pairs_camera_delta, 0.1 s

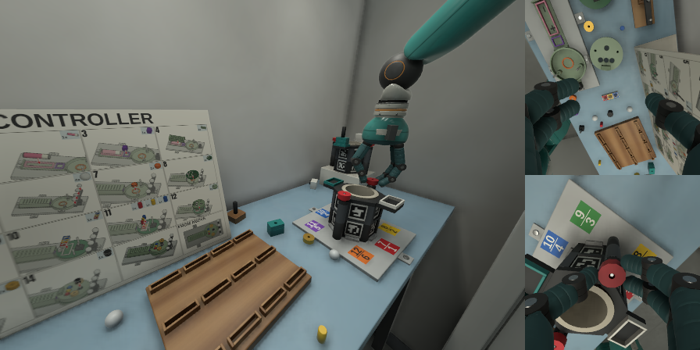R 281 8 444, -2 94 34, 96 11 -26, 21, tips 0 -21 146, 12 16 146, -12 18 147. L -380 -19 43, 0 94 34, -28 -33 90, 62, tips 0 40 145, 12 -39 146, -12 -39 146. Base. Head -46 20. Camera 290, 0 -94 -34

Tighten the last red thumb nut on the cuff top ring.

R: position x=+0 y=+0 z=+0 rotation rx=+0.5 ry=-18.5 rz=-6.8 grip=+13 thumb thumb_x=+0 thumb_y=-7 thumb_z=+0 index index_x=+0 index_y=+9 index_z=+0 middle middle_x=+0 middle_y=+7 middle_z=+0 | L: position x=+0 y=+0 z=+0 grip=+1 thumb thumb_x=+0 thumb_y=+1 thumb_z=+0 index index_x=+0 index_y=+0 index_z=+0 middle middle_x=+0 middle_y=+0 middle_z=+0
